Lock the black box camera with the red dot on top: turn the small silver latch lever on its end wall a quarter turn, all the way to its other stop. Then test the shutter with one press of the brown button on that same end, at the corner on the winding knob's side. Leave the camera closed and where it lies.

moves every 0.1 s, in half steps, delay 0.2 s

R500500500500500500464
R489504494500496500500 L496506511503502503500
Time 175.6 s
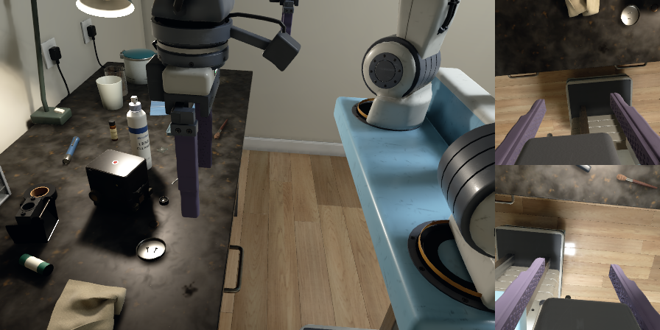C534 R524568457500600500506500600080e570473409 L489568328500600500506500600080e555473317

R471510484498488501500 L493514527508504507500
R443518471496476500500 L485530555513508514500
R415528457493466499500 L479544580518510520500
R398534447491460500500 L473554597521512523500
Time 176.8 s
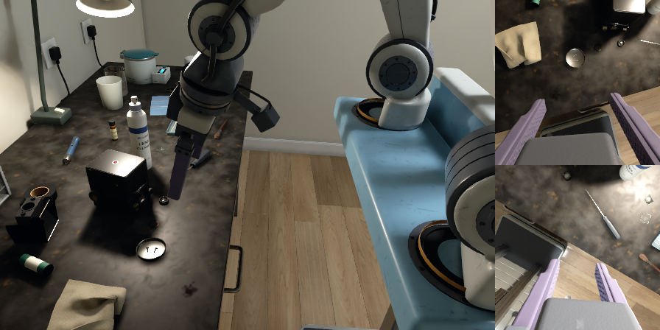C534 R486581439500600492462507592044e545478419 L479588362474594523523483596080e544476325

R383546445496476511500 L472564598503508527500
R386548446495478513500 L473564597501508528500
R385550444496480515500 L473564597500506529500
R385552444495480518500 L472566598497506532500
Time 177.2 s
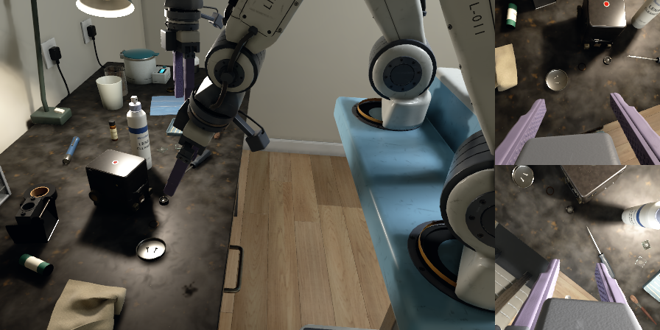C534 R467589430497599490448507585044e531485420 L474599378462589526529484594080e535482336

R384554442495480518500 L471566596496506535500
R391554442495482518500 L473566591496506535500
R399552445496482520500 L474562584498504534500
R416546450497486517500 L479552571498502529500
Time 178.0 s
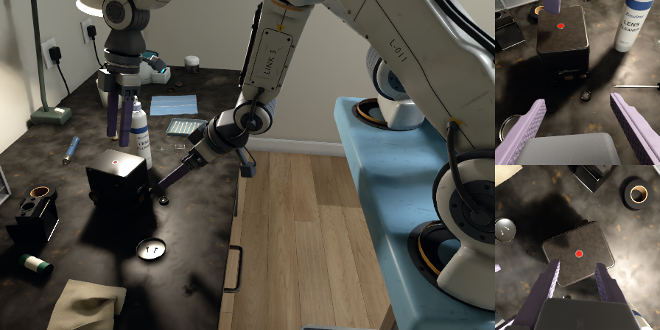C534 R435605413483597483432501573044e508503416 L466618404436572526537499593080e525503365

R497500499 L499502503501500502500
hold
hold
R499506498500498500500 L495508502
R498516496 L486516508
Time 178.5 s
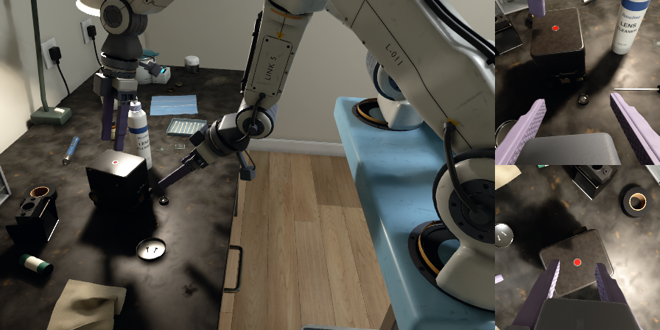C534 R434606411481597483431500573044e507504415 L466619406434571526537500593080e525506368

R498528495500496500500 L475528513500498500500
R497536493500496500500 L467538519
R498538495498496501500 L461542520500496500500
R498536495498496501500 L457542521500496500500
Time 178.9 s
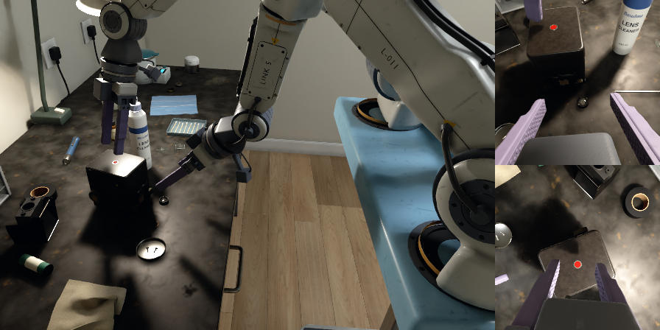C534 R434608411481597482430500572044e506505415 L463622407434571526537500593080e523508369

R499530498 L458536519500496500500
R500522500500496500500 L463528516500496500500
R500524500 L473518512
R501526502 L480510509
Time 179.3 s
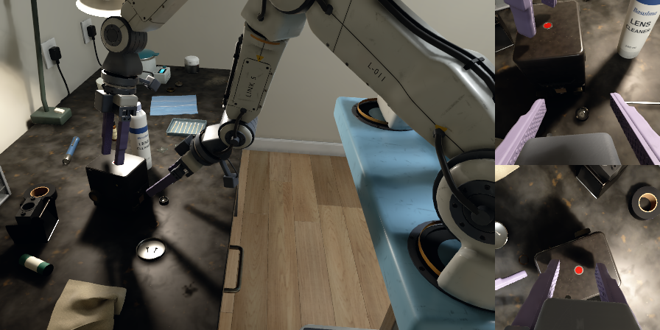C534 R433614410482596481429500570044e504509415 L457629411434571524534500594080e519516371

R503522501
hold
hold
hold
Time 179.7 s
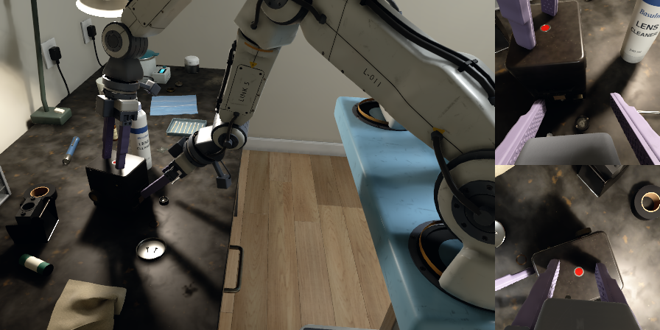C534 R433616410481596481428500570044e503510416 L454630412433571524534500594080e517520372

L491502504
L483502506
L483502506
L488504503
L495504502
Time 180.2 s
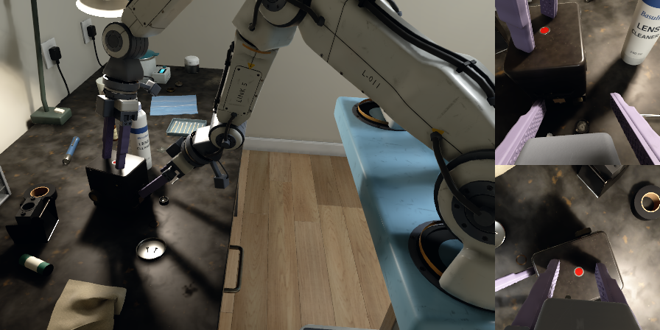C534 R433616410481596481428500570044e503510416 L452631413433571524534500594080e517520372

L495506502
L496508502
L496512502
L499512503
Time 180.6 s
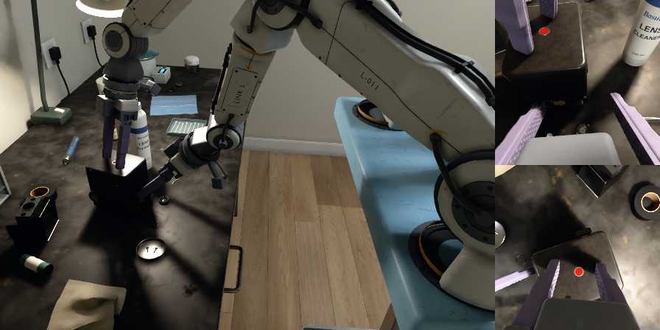C534 R433616410481596481428500570044e503510416 L451632413433571523533500594080e516521372

L499512503
L500512504
L501512506
L501510508
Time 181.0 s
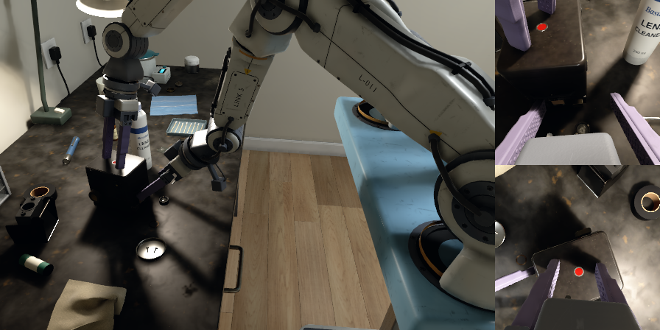C534 R433616410481596481428500570044e503510416 L451633413433571524533500594080e516523373

L501508508
L502506510
L502504510
hold
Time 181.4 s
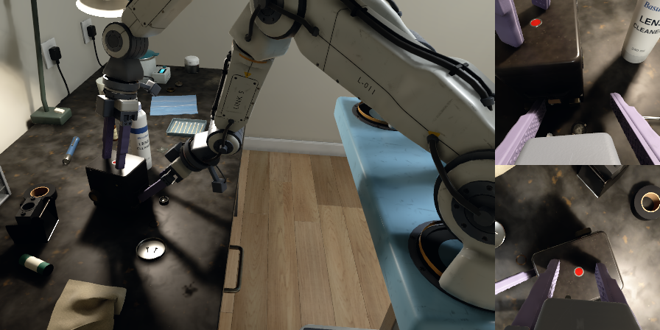C534 R433616410481596481428500570044e503510416 L451635414433571524533500594080e516525374

L502502505
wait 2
L509502496
L517504488
L518510477
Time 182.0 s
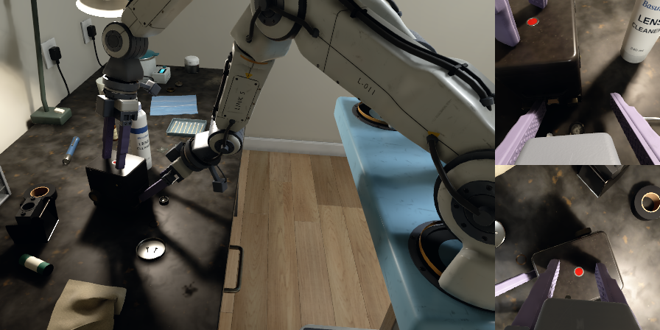C534 R433616410481596481428500569044e503510416 L451635415433571523533500594080e516525374

L512514468
L501520469
L493520475
L488516483
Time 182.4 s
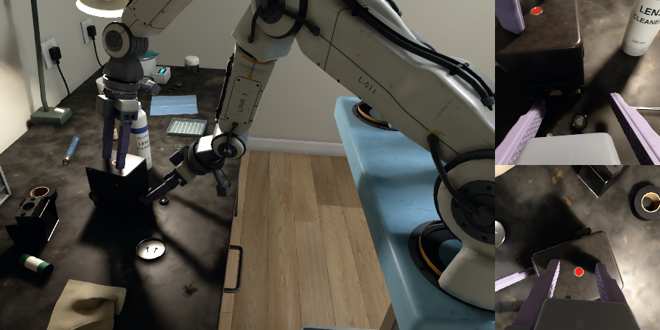C534 R433616410481596481428500569044e503510416 L454636412433571524534500594080e516525374

L484510494
L485504500
L485502505
L486500504
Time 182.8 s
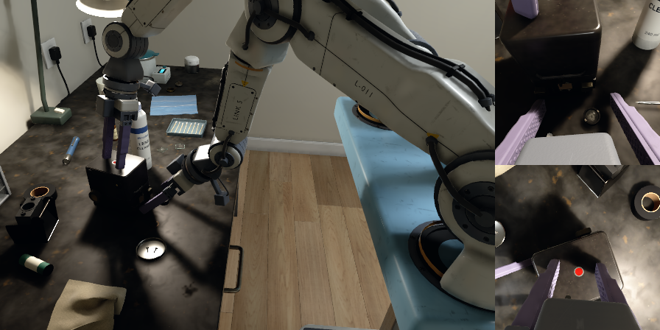C534 R433616410481596481428500569044e503510416 L453639409433571524534500594080e514526373

L486500504
hold
hold
hold
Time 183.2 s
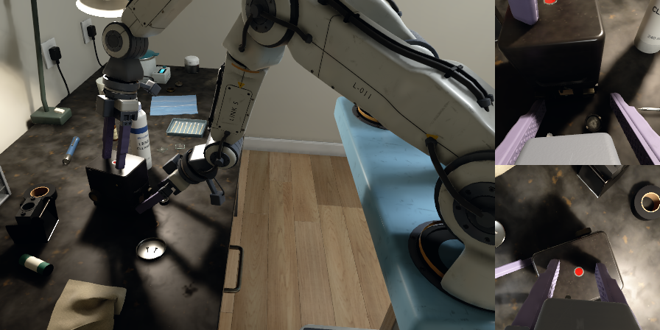C534 R433616410481596481428500569044e503510416 L451639409433571524534500594080e513527372

hold
L506500499
R502512499 L517500494
R502500499 L531494491
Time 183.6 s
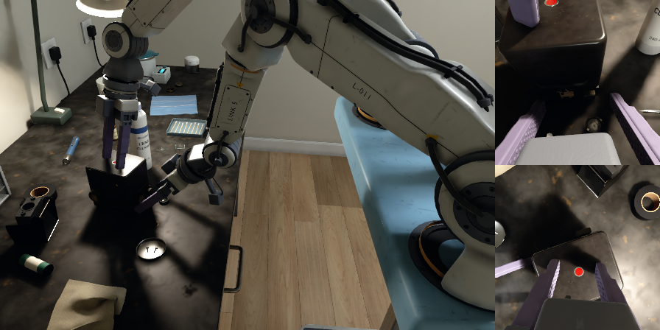C534 R433616410481596481428500570044e503510416 L450639409433571523533500594080e513527372

R502482499 L544484485
R508458499 L555464482
R515434500 L565444478
R526420499 L568424476
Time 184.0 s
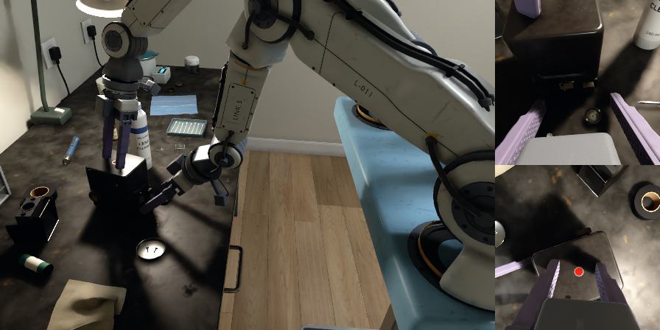C534 R433616410482597481428500570044e503510416 L454638408433571524533500594080e515525373

R537418499500500500536 L567414474
R543422498 L565410478
R547432497 L558414478
R540448497 L547430483
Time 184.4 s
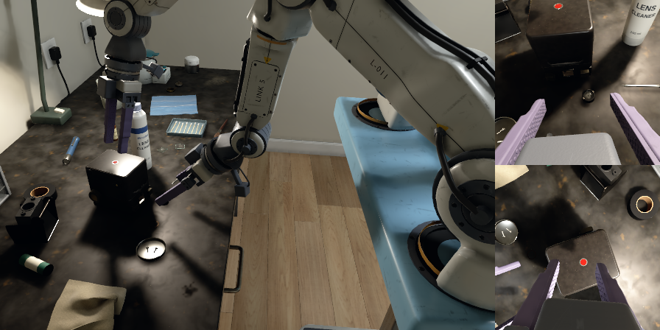C534 R436606410482596481428500570045e509502415 L463629405433571524534500594080e522513371

R532464499 L534448487
R520480500 L520470491
L509484496
hold
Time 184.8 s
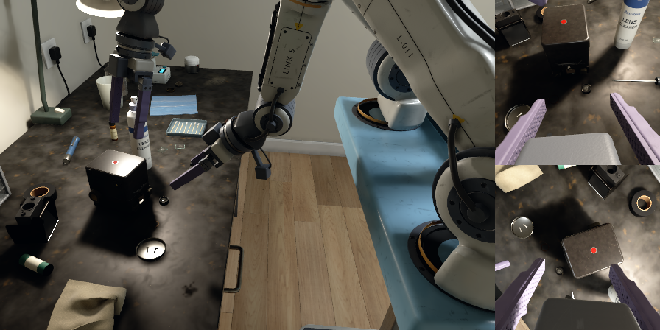C534 R443595410481596481428500570080e517494414 L473615401433571524534500594080e530501366

hold
hold
hold
hold
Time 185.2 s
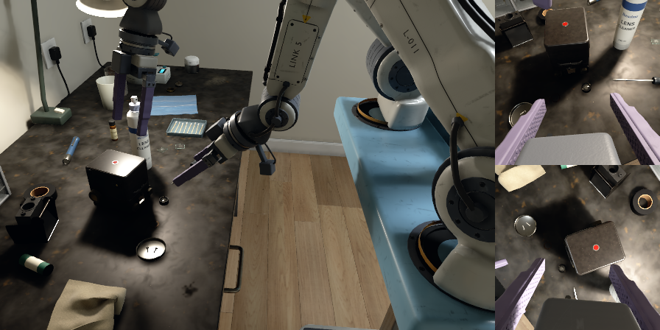C534 R445594410482596481428500570080e518493414 L474613401433571524534500594080e531499365

hold
hold
hold
hold
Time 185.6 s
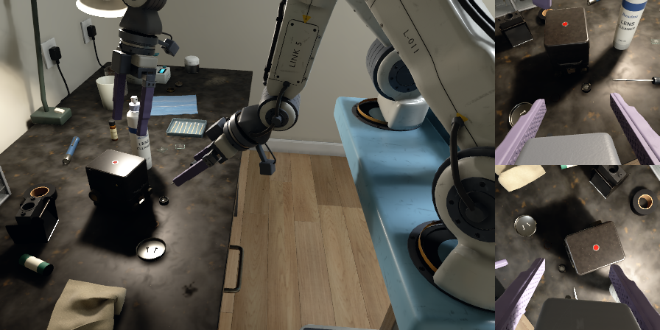C534 R445594410482596481428500570080e518493414 L474613401433571524534500594080e531499365

hold
hold
hold
hold
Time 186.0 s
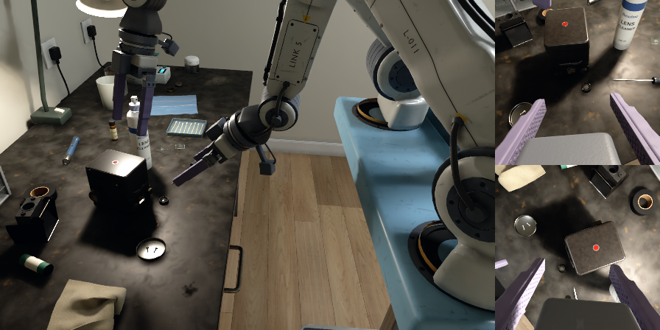C534 R445594410482596481428500570080e518493414 L474613401433571524534500594080e531499365

done
